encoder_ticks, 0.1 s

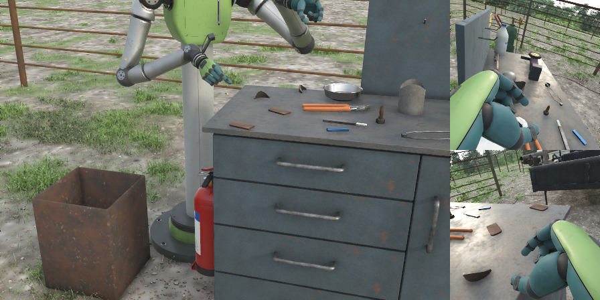R joints -1 22 -40 131 158 57 -86, 448 -26 945, 48 64 -61, 87 -46 20, 19, tips 15 23 125, 15 70 126, 7 43 74, -10 40 66, -22 39 59. L joints 42 34 -26 128 0 -99 103, 589 249 1181, 78 -25 -58, -43 -88 -20, 18, tips 15 -23 124, 15 -70 125, 7 -43 74, -10 -40 66, -21 -39 59. Camera 2200 -747 1409, -86 35 -37, 37 93 0
2035,2297,1593,3538,3843,2698,1072,19,15,23,125,15,70,126,7,43,74,-10,40,66,-22,39,59,2523,2437,1753,3500,2043,918,3215,18,15,-23,124,15,-70,125,7,-43,74,-10,-40,66,-21,-39,59

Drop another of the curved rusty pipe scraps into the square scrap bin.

2082,2266,1557,3500,3874,2687,1044,19,15,23,125,15,70,126,7,44,73,-10,41,65,-21,40,59,2523,2437,1754,3500,2043,919,3215,18,15,-23,124,15,-69,125,7,-43,74,-10,-40,66,-21,-39,59
